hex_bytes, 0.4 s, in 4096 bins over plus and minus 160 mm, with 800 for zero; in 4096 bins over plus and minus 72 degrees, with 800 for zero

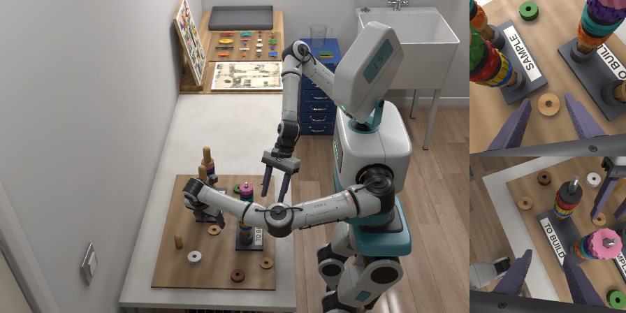R 90 1186 1258, -23 93 -30, -80 0 60, 58. L -126 1276 1230, 17 93 33, 88 0 -47, 63. Base. Camera 1335, -2 62 78, 100 4 0

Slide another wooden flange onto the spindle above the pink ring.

5DCC198EE7ED80683885280080080080080080081C800800800
